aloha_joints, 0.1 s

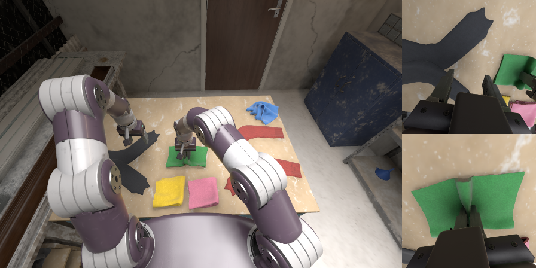R joints -32 54 20 68 0 39 32, 472 71 845, -1 0 -100, 1 -100 0, 10. L joints 14 30 16 96 3 32 -15, 481 287 958, 9 0 -100, 1 -100 1, 62. Torso joints 730. Base. Head 0 52. Camera 19 2 1599, 62 0 -79, 0 -100 0
[0.241, 0.520, 0.285, 1.681, 0.047, 0.567, -0.270, 0.66, -0.564, 0.937, 0.346, 1.184, -0.001, 0.679, 0.559, 0.10, 0.730, 0.000, 0.000, 0.000, -0.001, 0.906]

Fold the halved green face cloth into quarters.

[0.240, 0.518, 0.285, 1.683, 0.047, 0.566, -0.270, 0.66, -0.563, 0.883, 0.339, 1.211, -0.001, 0.713, 0.559, 0.05, 0.730, 0.000, 0.000, 0.000, -0.001, 0.906]
